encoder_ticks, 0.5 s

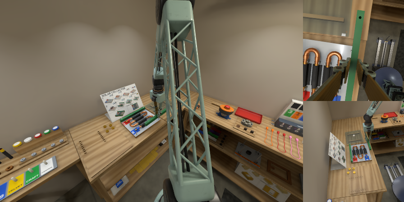R joints 40 34 116 -2 29 53, 547 -441 129, 0 -3 -100, -100 1 0, 21. Torso joints 158. Base. Camera 43 147 759, 60 -60 -53, -71 -71 0
2501,2433,3368,2020,2380,2648,21,158,0,0,2048

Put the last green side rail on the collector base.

2418,2414,3433,2046,2345,2714,0,158,0,0,2048
